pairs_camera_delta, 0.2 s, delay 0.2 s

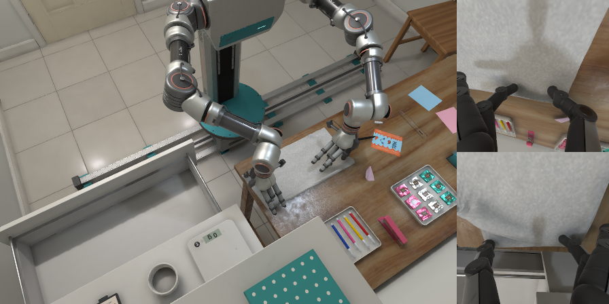R 115 137 1173, 0 50 86, 63 67 -39, 110, tips 0 -76 145, 23 102 129, 0 52 147, -23 102 129. L 421 29 1228, -6 73 68, 88 -29 38, 50, tips 0 34 145, 23 -103 129, 0 -33 147, -23 -102 129. Base. Camera 1857, 1 -49 -87

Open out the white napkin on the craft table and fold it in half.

R: position x=+0 y=+2 z=+2 rotation rx=-0.2 ry=+0.1 rz=-0.2 grip=+10 thumb thumb_x=+0 thumb_y=+0 thumb_z=+0 index index_x=+0 index_y=+0 index_z=+0 middle middle_x=+0 middle_y=+12 middle_z=+1 ring ring_x=+0 ring_y=+1 ring_z=-1 | L: position x=-1 y=+2 z=+2 rotation rx=-0.1 ry=-0.3 rz=+0.2 grip=+1 thumb thumb_x=+0 thumb_y=+1 thumb_z=+0 index index_x=+0 index_y=+0 index_z=+0 middle middle_x=+0 middle_y=+0 middle_z=+0 ring ring_x=+0 ring_y=+0 ring_z=+0 | base forward=+0 left=+0 turn_left=+0.0
